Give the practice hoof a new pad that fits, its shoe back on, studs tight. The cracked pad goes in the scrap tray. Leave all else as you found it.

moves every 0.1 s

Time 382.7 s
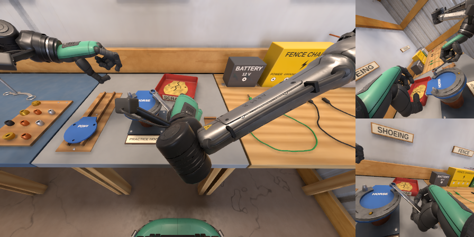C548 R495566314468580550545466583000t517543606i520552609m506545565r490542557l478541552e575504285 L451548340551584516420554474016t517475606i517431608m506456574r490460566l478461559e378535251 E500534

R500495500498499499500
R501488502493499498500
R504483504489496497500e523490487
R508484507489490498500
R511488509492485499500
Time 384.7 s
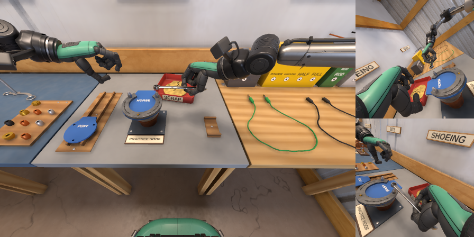C548 R506559334455589498456479587000t516543606i519552608m506545565r490542557l478541552e609511266 L451548340551584516420554474016t517475606i517431608m506456574r490460566l478461559e378535251 E500534

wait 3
R501499499
hold
R500499499
hold
hold
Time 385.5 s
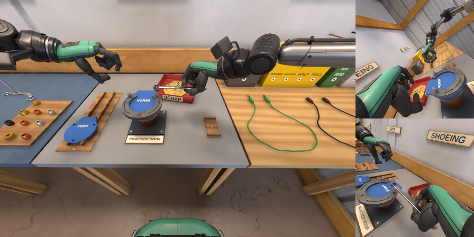C548 R506559333455589498456479587000t516543606i519552608m506545565r490542557l478541552e610511266 L451548340551584516420554474016t517475606i517431608m506456574r490460566l478461559e378535251 E500534

R499502501503501498500
R498504503506502495500
R497507503506502494500
R498508502503501494500
R499510501500500494500
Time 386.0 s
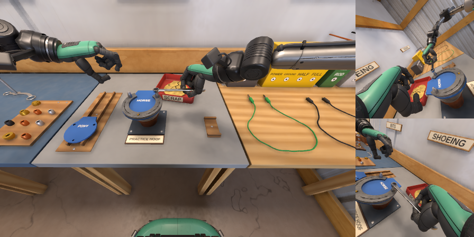C548 R506562335461592505456477587000t516543606i519552608m506545565r490542557l478541552e607510268 L451548340551584516420554474016t517475606i517431608m506456574r490460566l478461559e378535251 E500534

R500510500499500495500
R502507499502502497500
R502502497506503499500
R499500496502503500500
R497500496494504500500e495493502
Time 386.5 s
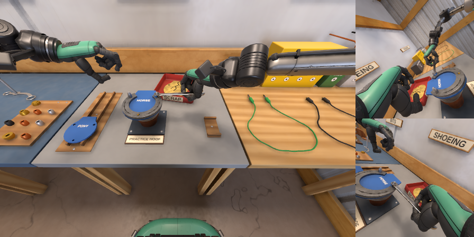C548 R506565334466594509458476587000t516543606i519552608m506545565r490542557l478541552e607510268 L451548340551584516420554474016t517475606i517431608m506456574r490460566l478461559e378535251 E500534

R499500496489504500500e494491502
R502499496489504501500e497494500
R501499497497504500500
R498500496506504499500
R499499495512503499500
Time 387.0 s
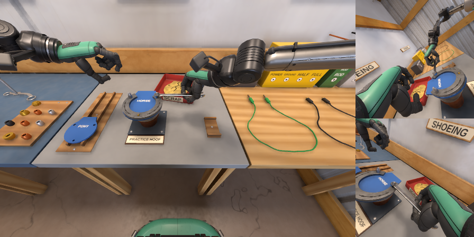C548 R506566333466594502464485592000t516543606i519552608m506545565r490542557l478541552e605508269 L451548340551584516420554474016t517475606i517431608m506456574r490460566l478461559e378536251 E500534

R502499495511503499500
R500499496503503500500
R498499497495503501500
R499500500491498501500
R501500504493493501500
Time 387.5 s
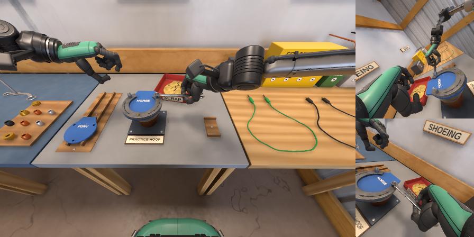C548 R505566332467594506467482593000t516543606i519552608m506545564r490542557l478541552e605508269 L451548340551584516420554474016t517475606i517431608m506456574r490460566l478461559e378536251 E500534

R501500506501492501500e500499499
R500501504507495500500
R499501500505500500500
R500500497500504500500
R501499497498503500500
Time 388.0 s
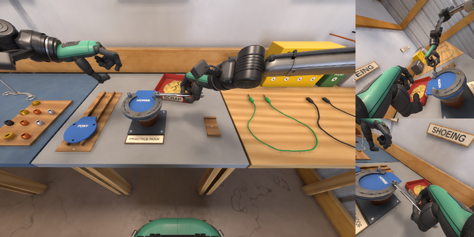C548 R505566333466594507462479590000t516543606i519552608m506545564r490542557l478541552e605508269 L451547340551584516420554474016t517475606i517431608m506456574r490460566l478461559e378535251 E500534

R500499498
hold
hold
R502502500498495499500
R503504500497490498500
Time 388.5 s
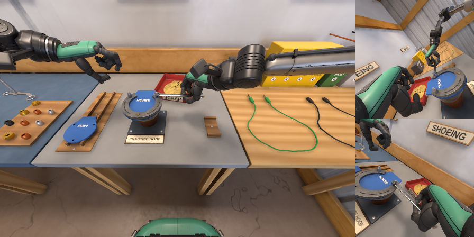C548 R506567332467594505461482590000t516543606i519552608m506545564r490542557l478541552e606508269 L451547340551584516420554474016t517475606i517431608m506456574r490460566l478461559e378535251 E500534

R503504498496493497500
R501503495497501497500
R499501491499507498500
R498500489502511501500e500494497
R498500487503514503500
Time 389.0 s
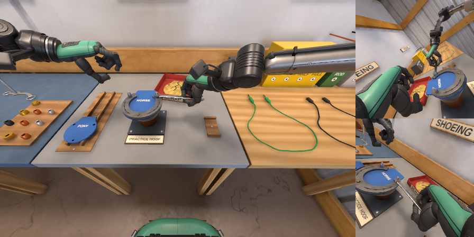C548 R506568330469595503463485592000t516543606i519552608m506545564r490542557l478541552e605506268 L451548340551584516420554474016t517475606i517431608m506456574r490460566l478461559e378535251 E500534

R497501484502515504500
R494502481501516503500t504518487i504482486m500499500
R493502479501516502500m500499499r500501499l500500499
R494501482501511501500
hold
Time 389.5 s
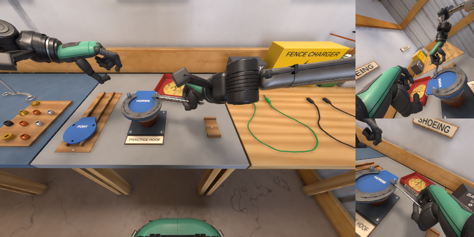C548 R505568326469594513487482598000t516545606i519553609m506546564r490544557l478542552e603506269 L451548340551584516420554474016t517475606i517431608m506456574r490460566l478461559e378535250 E500534

R496502487500501502500m500499499
hold
Rt504515488i504483487m500500498r500500499l500501499
Rt503510492i503487491m500501498r500501498l500501498
Rt502505495i502491494m500501498
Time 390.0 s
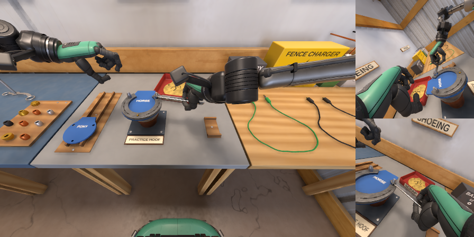C548 R505568325469594513489483598000t516545606i519554609m506547562r489546557l478542550e602505269 L451548340551584516420554474016t517475606i517431608m506456574r490460566l478461559e378535250 E500534

Rt502500498i502496497m500501498l500501498
Rt502499498m500498500r500498499l501500501
Rt501499499m500497503r500497500l501499503
Rt501503498i502490493m500497505r501496501l501498504
R494502486501503502500t502510494i503483488
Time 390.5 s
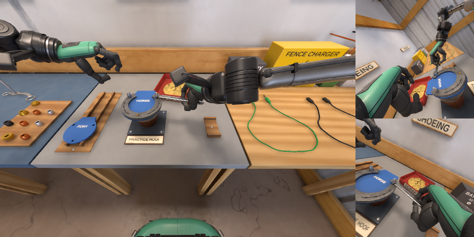C548 R505568325470595513490483598000t518545604i521558612m506544563r489544559l478541553e602505270 L451548340551584516420554474016t517475606i517431608m506456574r490460566l478461559e378535250 E500534

R493503485501506502500t503516490i503477482m500500502r501498500l501500501
Rm500501501r500499499l500501499
Rt503512492m500500499
Rt503511493i506476481m500500498r500499499l500500498
Rt503511494r500499499l500500499
R496503488501499503500i506475481
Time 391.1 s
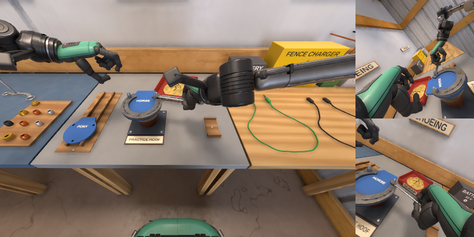C548 R505568324471595515494483598000t518549601i518558612m506545564r489545559l478541551e600505271 L451548340551584516420554474016t517475606i517431608m506456574r490460566l478461559e378535250 E500534

R499503493501492503500r500499499
R502503499501486503500e516509490
R503502502501485504500
R503502505502487504500r500499499
R503501507502489504500
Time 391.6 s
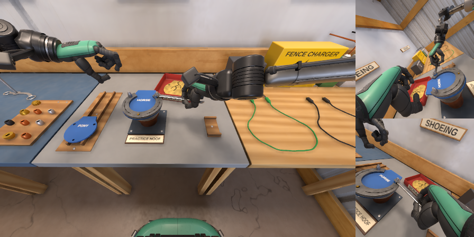C548 R506568327467594509474482595000t519549601i518557612m506545562r489544558l478542551e605507268 L451547340551584516420554474016t517475606i517431608m506456574r490460566l478461559e378535251 E500534

R503500508501490504500
R502498505501493503500
Ri506476482r500499498
hold
hold
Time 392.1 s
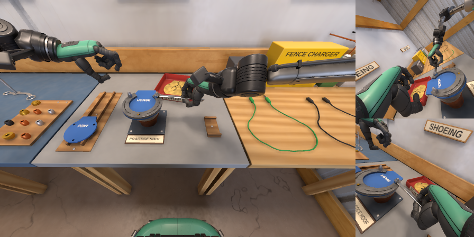C548 R506568329464593507467481593000t519548602i518556612m506545562r489543556l478542551e607508267 L451547340551584516420554474016t517475606i517431608m506456574r490460566l478461559e378535251 E500534

R501498500501499507500
R501497501502498512500e513513492
R501497502502496513500
R501494504504495510500
R501493505509495509500
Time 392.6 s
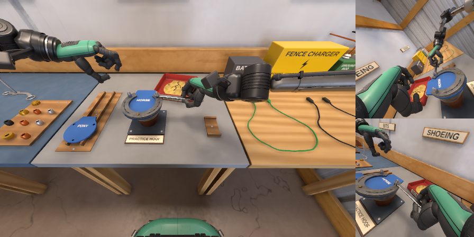C548 R505568330454588508465473590000t519546604i518556613m506545563r490543555l478541550e610512266 L451547340551584516420554474016t517475606i517431608m506456574r490460566l478461559e378535251 E500534

R501492505512496508500t501514491i506477480
R501492501504499509500
R501492498493503510500
R500491496486505511500
R500489496486504511500t502517489e501490495
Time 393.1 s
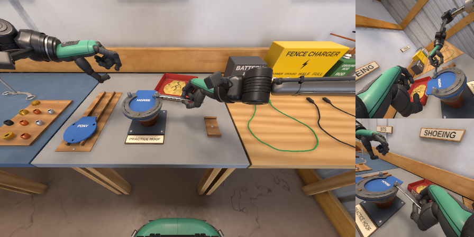C548 R505569329449586507469474592000t518545605i518554613m506545563r490543554l478542550e612515265 L451547340551584516420554474016t517475606i517431608m506456574r490460566l478461559e378535250 E500534

R501489500497500509500
R501489502508496508500t503518487i506478478l500500501
R501489501511497508500
R501489500509500508500
Rt500499501i501498495m500500501r500500502
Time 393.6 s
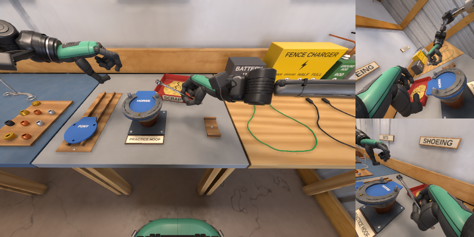C547 R505565330444582512469466589000t518545605i518554612m506545563r490543556l478542551e613518264 L451548340551584516420554475016t517475606i517431608m506456574r490460566l478461559e378536251 E500534

Rt501508496i503488490m500500502r500499503l501499502
R501502500500500503500t502511494i504485488r500500501
Rt502510494m501500500l501500500
Rt502510494m500500499
R500499499500499499500t502512493i504484488
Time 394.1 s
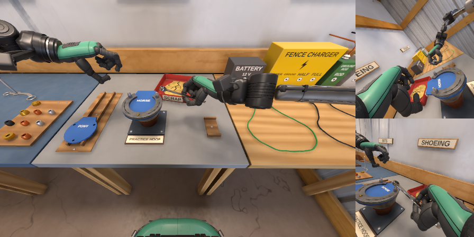C548 R505565330442580512470465589000t518545605i518554611m507545564r490543557l479542552e615521263 L451548340551584516420554474016t517475606i517431608m506456574r490460566l478461559e378536251 E500534

R504496498499497495500t502514491i504482486
R509492498499494490500t503518488i505478482
R514489497499492486500t502513492i504483487e496470491
R516488497499490485500m500500501e498481492
R517491496499487486500t502512493i503484488l500500501e503493492
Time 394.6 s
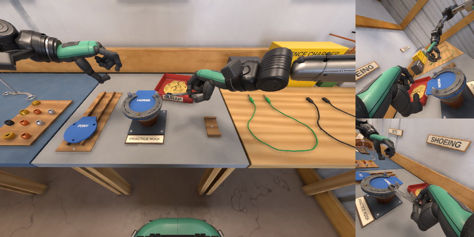C548 R512562329458591505453474584000t517545605i519554610m506545564r490543557l479542551e614510260 L451548340551584516420554475016t517475606i517431608m506456574r490460566l478461559e378536251 E500534

R518493497500484488500t503512492
R517498496501482491500r500500501l500499501
R516501498502480494500
R516503499503479496500t502513492i503483487
R516504499503480496500
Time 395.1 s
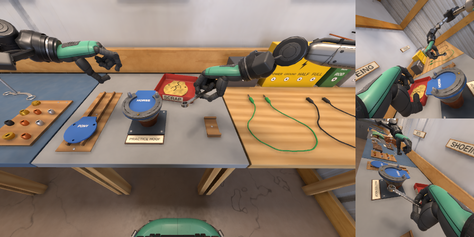C548 R521562327470595496425479563000t518545605i519554610m506545564r490543558l478541553e616516259 L451548340551584516420554474016t517475606i517431608m506456574r490460566l478461559e378535251 E500534

R516503498503480497500r500500499
R516504499503480497500i503484488
R514506499502480497500t502512492
R512508499502479497500e495503509
R509511500502479498500e493505512
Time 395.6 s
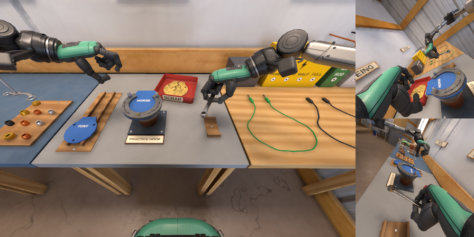C548 R528565327477597490407481532000t517545605i519554610m506545564r490543557l478541552e616522261 L451548340551584516420554474016t517475606i517431608m506456574r490460566l478461559e378536251 E500534

R507514500501480499500e490506516
R506518500500480499500
R505517501500480499500
R505518500500480499500
R505518500500480499500
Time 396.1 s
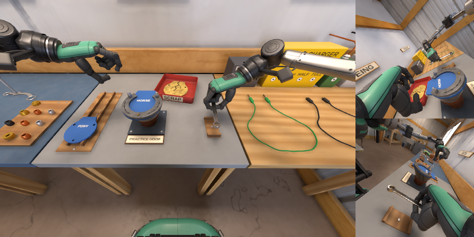C548 R531574327483597483402482497000t517545605i519554610m506545564r490543557l478541552e611526269 L451548340551584516420554474016t517475606i517431608m506456574r490460566l478461559e378535251 E500534

R505517500501480499500
R504518500501480499500
R504516500500482499500e484502515
R503512500500485499500e486502513
R502506500500491499500e491501508
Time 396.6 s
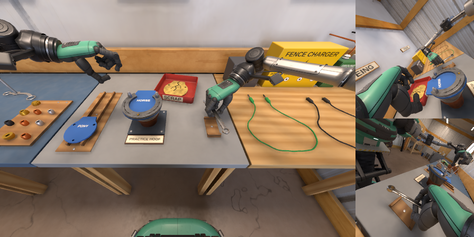C548 R533582327490597480407484467000t517545605i519554610m506545564r490543557l478541552e603528277 L451547340551584516420554474016t517475606i517431608m506456574r490460566l478461559e378535251 E500534

hold
hold
hold
R500503499499505501500
R500506499499510502500
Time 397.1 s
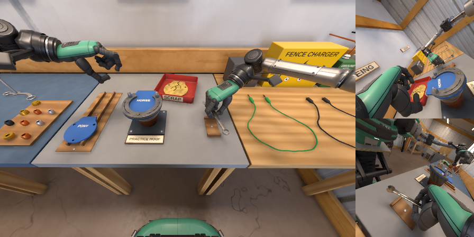C548 R534583326489597479406483470000t517545605i519554610m506545564r490543557l478541552e603529278 L451548340551584516420554474016t517475606i517431608m506456574r490460566l478461559e378535251 E500534

R500509498498514503500
R500511498498515503500
R500516498498512503500
R500518499499507502500
R499517500501503500500
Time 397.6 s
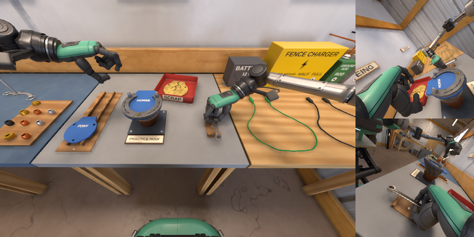C548 R533591326481596479403478489000t517545605i519554610m506545564r490543557l478541552e608533273 L451547340551584516420554474016t517475606i517431608m506456574r490460566l478461559e378535251 E500534

R499513500503501498500
R500508500507500496500e502495498
R501503500512500494500
R501502500513500493500t502513492i503484488
R501503500511500494500
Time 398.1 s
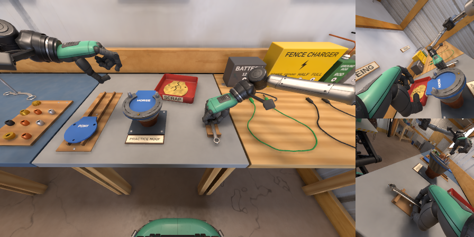C548 R533593327489599495402489487000t517545605i519553609m506545564r490543557l478541552e610531271 L451547340551584516420554475016t517475606i517431608m506456574r490460566l478461559e378536251 E500534

Rt503514491i504483488
R501503500503500499500t503515490i504482487l500501499
Rt503516489i504482487m500500499
Rr500500499
hold
Rt502507499i502491497m500500502r500499501l501499501
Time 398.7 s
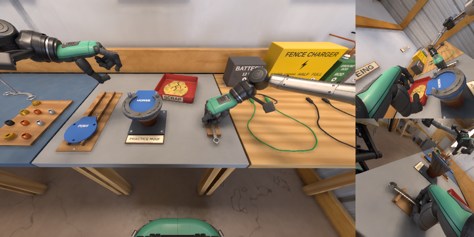C548 R533593327491600499401491486000t517545605i519553608m506545563r490543557l478542552e611531270 L451548340551584516420554475016t517475606i517431608m506456574r490460566l478461559e378536251 E500534

R502502501t499485511i498513509m500498504r500499504l501499503
R502501500t497468514i497532512m500500506r500498508l501497505
R501502499499499499500t496467512i493536511m500500506l501498506
R501504499t495465508i493537506m500500506l500499504
R502507500t496465504i495523500m500500505r500500502l500500503
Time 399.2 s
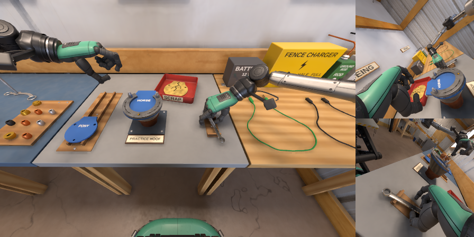C547 R533591327491600499401491486018t516530615i516582621m506544570r490540564l479539558e611530271 L451547340551584517420554475016t517475606i517431608m506456574r490460566l478461559e378536252 E500534

R504505501t496463503i499502500m500500503r500500502
R505504501t496465501i501494501r500500501
R505502500t499470499i502492501
R503496500t501490499i501496500
R501489500t499498500
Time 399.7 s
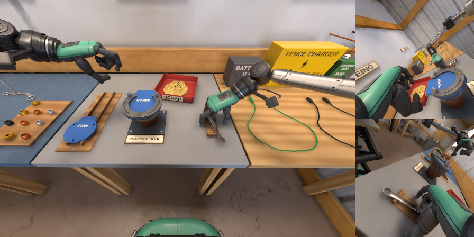C548 R534590327493600499401492486061t512490618i515588621m506544574r490540566l478539560e611529269 L451548340551584516420554474016t517475606i517431608m506456574r490460566l478461559e378535251 E500534

R500483500t501511502
R500480499500500501500t502514502e500491499
R500482499t502513501
R500488500t500507500
Rt501503500
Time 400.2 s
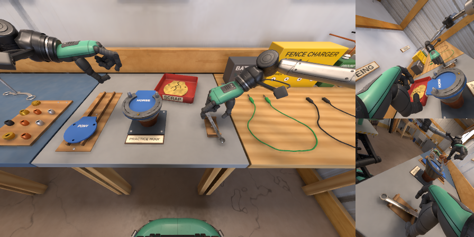C548 R534582327491600499401491486046t514505620i515587621m506544574r490540566l478539560e612526268 L451547340551584516420554475016t517475606i517431608m506456574r490460566l478461559e378535251 E500534

Rt500501500
Rt499500500
R500497499t499500500 Lt500503500i500497500
R500484499t501500500 L498498498500499500500t499509501i499492500
R501467500 L495497496500498499500t498513506i498487506
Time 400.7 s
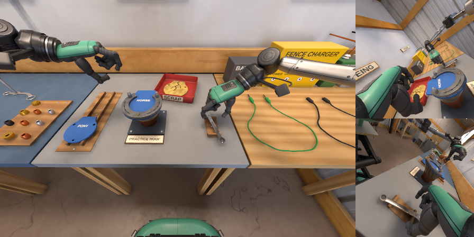C548 R534579327491600499401491486044t514507620i515587621m506544574r490540566l478539560e612526268 L450547340551584516420554474021t517478606i517428608m506456574r490460566l478461559e378535250 E500534

R501452500500502501500e502484494 L492495494501496499500t498515513i498485513
R503447499501504502500e503483492 L491495492501496498500t499511512
R505455497502509505500 L490493491501495498500t499506507
R508469496502514507500 L489493490501494498500t498501502
R510481496503517509500 L489493490501494498500t499500501
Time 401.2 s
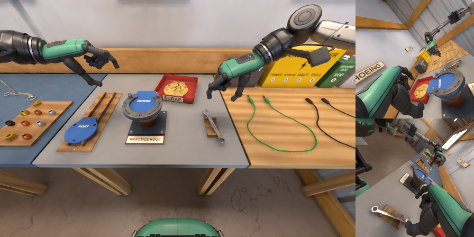C547 R536558326485599502401485498044t515507620i515587621m506544574r490540566l478539560e616521262 L446545336552583522424556468044t514493620i515413621m506456574r490460566l478461559e375535242 E500534

R510486496503518509500 L488492490501494498500t501500500
R510489496503518510500 L487492490501494498500
R509489496504517510500 L487492489501494498500
R509488496504517509500 L487492490501494498500
R509488495503518509500 L488492490500494498500
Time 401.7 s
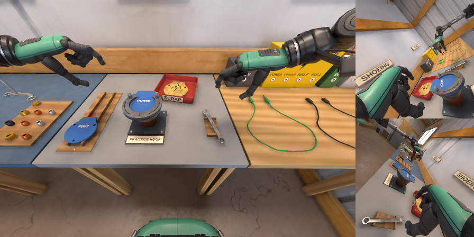C547 R539552325472595514408470523044t515507620i515587621m506544574r490540566l478539560e624526246 L440541332552580529429560462044t515493620i515413621m506456574r490460566l478461559e372533231 E500534

R509489495503518509500 L488492490500493497500
R508489496503517509500 L487493490501493498500
R508489496504517509500 L487493490501494498500
R508489495504517510500 L488493490501495498500
R509489495504518510500 L489493492501495498500
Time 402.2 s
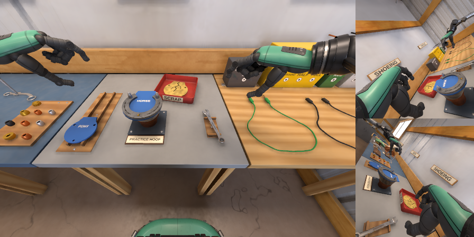C547 R544545323463588531428452550044t515507620i515587621m506544574r490540566l478539560e628531231 L432537327552578536437563455044t515493620i515413621m506456574r490460566l478461559e372531220 E500534

R508489496503517509500 L491494492501495498500
R507490496503515508500 L493495494501496499500
R505492497502513506500e500509484 L494497495500497499500
R503496498501508504500e500506491 L496498498
R501499500e500503497
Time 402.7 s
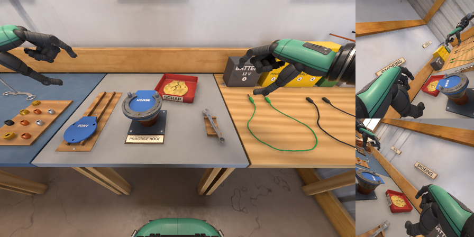C548 R547540322462581544448442563044t515507620i515587621m506544574r490540566l478539560e629535221 L429534324551576540442565451044t515493620i515413621m506456574r490460566l478461559e372530214 E500534

Re499500500
hold
hold
hold
hold
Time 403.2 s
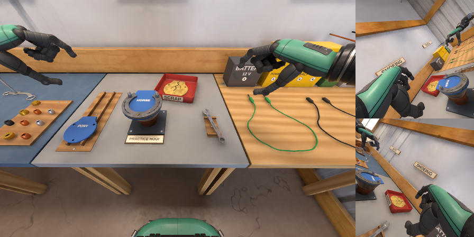C548 R547540322462581545449441563044t515507620i515587621m506544574r490540566l478539560e629535221 L429534324551576540442565451044t515493620i515413621m506456574r490460566l478461559e372530214 E500534

hold
hold
hold
hold
hold
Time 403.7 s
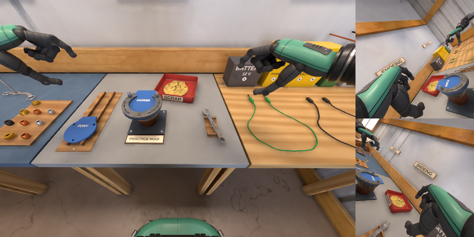C548 R547540322462581544449441563044t515507620i515587621m506544574r490540566l478539560e629535221 L429534324551576540442565451044t515493620i515413621m506456574r490460566l478461559e372530214 E500534

done
